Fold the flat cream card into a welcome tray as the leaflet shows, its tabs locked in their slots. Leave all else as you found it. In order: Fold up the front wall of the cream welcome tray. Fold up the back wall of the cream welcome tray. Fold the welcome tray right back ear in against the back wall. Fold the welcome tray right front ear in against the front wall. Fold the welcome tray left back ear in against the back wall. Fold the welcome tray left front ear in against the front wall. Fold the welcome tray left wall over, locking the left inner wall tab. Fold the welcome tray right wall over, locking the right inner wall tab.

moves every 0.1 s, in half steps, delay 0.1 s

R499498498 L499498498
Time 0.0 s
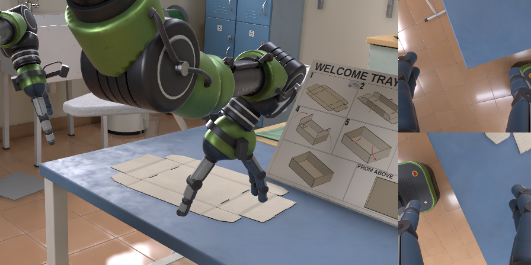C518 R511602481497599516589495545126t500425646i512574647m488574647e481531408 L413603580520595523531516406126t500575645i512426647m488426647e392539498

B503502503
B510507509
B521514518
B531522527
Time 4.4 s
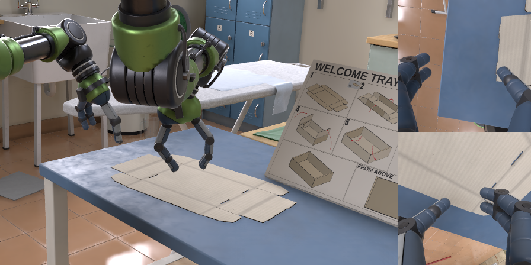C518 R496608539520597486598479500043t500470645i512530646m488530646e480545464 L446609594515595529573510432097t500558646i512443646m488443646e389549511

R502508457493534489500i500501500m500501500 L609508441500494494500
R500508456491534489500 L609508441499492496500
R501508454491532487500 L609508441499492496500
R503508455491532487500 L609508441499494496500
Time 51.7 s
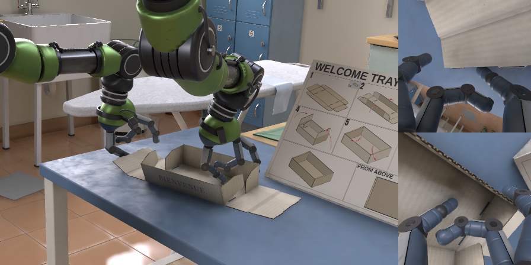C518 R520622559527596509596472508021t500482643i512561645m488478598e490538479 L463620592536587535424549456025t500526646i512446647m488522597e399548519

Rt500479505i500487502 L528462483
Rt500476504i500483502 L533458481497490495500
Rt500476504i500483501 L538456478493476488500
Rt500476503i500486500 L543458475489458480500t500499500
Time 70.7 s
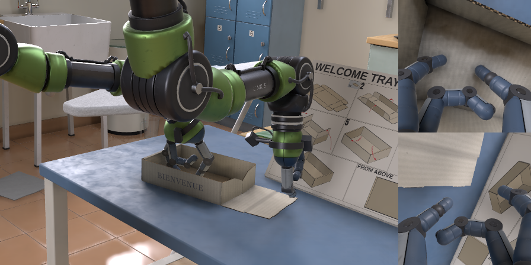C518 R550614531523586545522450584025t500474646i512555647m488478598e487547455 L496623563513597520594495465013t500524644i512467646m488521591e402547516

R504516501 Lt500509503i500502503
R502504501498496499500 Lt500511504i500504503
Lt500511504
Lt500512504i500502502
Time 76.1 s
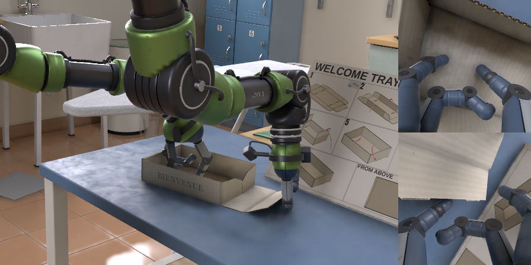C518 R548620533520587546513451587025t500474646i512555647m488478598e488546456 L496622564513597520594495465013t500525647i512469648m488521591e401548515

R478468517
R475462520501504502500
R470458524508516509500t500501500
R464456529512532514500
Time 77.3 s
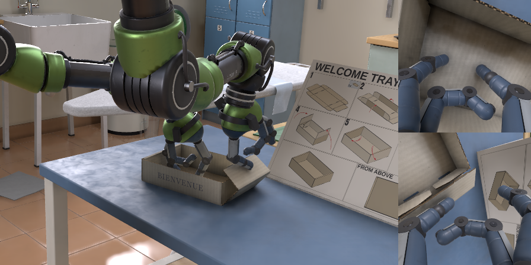C518 R531604545538586535575449543023t500476645i512555647m488478598e483547456 L496622564513597520594495465013t500525647i512469648m488521591e401548515

R483500509505564539500t500493503
R485504508510560545500t500493503
R486510504514556550500t500495501
R486516504520552552500t500499500
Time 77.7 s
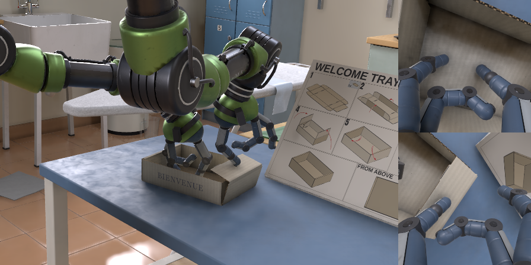C518 R527604546529593525595469508029t500471647i512555647m488478598e485546459 L496622564513597520594495465013t500525647i512469648m488521591e401548515

R487524502526548554500t500503498
R487530500530546553500t500507496
R488536497533546551500t500508495
R490540497534544548500t500507496
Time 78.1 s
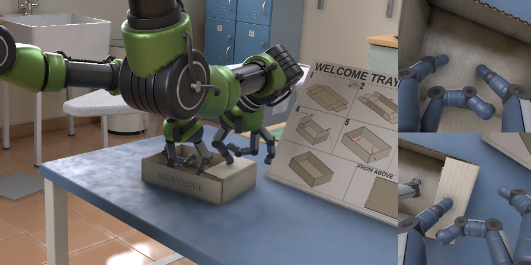C518 R524608547507594534597502476023t500476644i512555647m488478598e487546456 L496622564513597520594495465013t500525647i512469648m488521591e401548515

R493546496530538538500t500502499
R494550498524528526500t500496504
R494546500512516514500t500494505
R495540503t500494505
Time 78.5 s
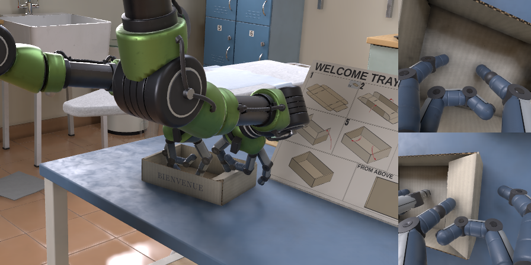C518 R522615546495587549587528459022t500477644i512555647m488478597e485548451 L496622564513597520594495465013t500525647i512469648m488521591e401548515

R493536504t500492504
R490542505500500500500t500493503m500502507
Rt500497500m500505512
R491532502t500503498m500505512
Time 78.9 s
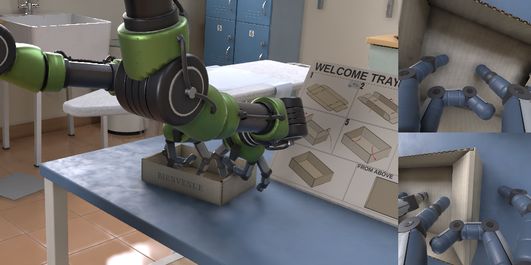C518 R522618547495586550585530457029t500469649i512555647m488475589e486547452 L496622563513597521594495465013t500525647i512469648m488521591e401548515

R491532502t500505497m500505512
Rt500504498
Rm500505512
R491528502t500501499m500505512
R492508500
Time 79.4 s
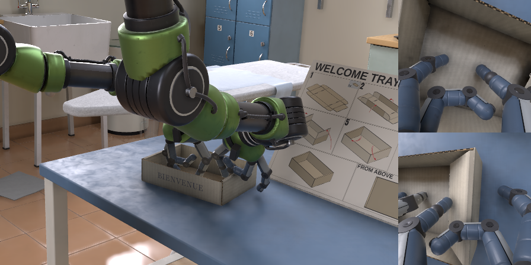C518 R522618547495587550586529457024t500474646i512555647m488475589e486547452 L496622563513597521594495465013t500525647i512469648m488521591e401548515

R494486500
R495482496497502497500m500505512
R498488493492506491500m500505511
R502498486478510483500m500504509
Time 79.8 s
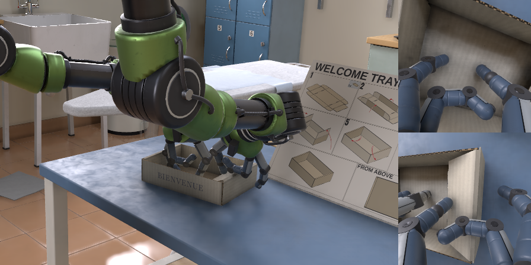C518 R521616547495588548585528456026t500474645i512555647m488480600e484548450 L496622564513597520594495465013t500525647i512469648m488521591e401548515

R504506478465512479500t500500501m500500501
R507514477459514477500t500501501m500497495
R506520479462514480500m500495489
R506518485475510486500t500506500
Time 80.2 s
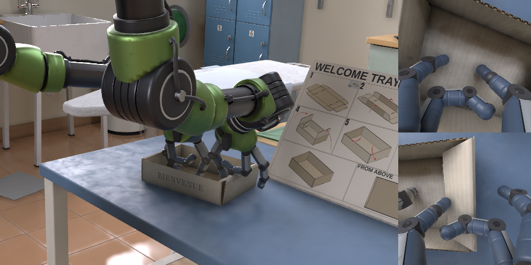C518 R521616543510595530584508447029t500471647i512555647m488480601e482548449 L496622564513597520594495465013t500526647i512470648m488521591e401548515

Rt500509498m500498492
Rt500510497m500500497
Rt500508496m500501503
Rt500504496m500503509
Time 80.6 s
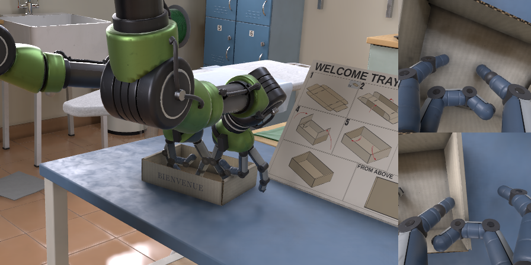C518 R522618541515596522582500443021t500478645i512555647m488477591e481548449 L496622564513597520594495465013t500526647i512470648m488521591e401548515

Rt500499498m500505511
Rt500497500m500505511
R504506499t500510501i500483500m500506511
Ri500484501m500506511
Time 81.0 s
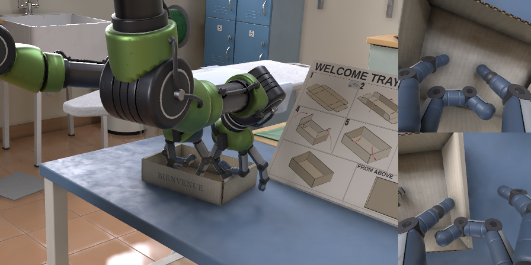C518 R522617541515596522582500443022t500477643i512554647m488478597e481548449 L496622564513597520594495465014t500526647i512470648m488521591e401548515

Ri500483500
Ri500483498m500505508
R509510498500498500500i500484498m500504507
Ri500484497m500504505
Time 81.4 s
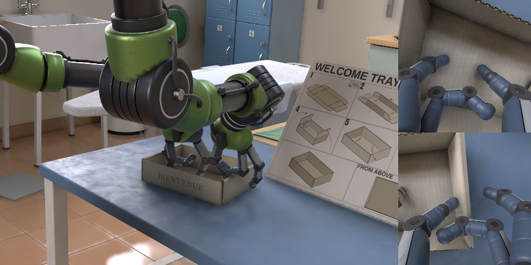C518 R521617542515597521582500443004t500484645i512531646m488478599e481548449 L496622564513597520594495465014t500526647i512470648m488521591e401548515

Ri500484496m500503504
Ri500485495m500503502
Ri500485494
R507508498
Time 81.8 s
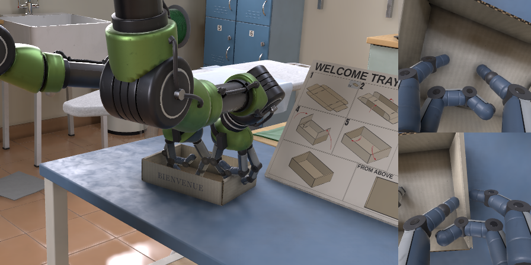C518 R521618542515597521583500444000t500484645i512513642m488478596e481548450 L496622564513597520594495465014t500526647i512470648m488521591e401548515

Ri500486494m500500503
Ri500486493m500500505
Rm500501507
Rm500503509
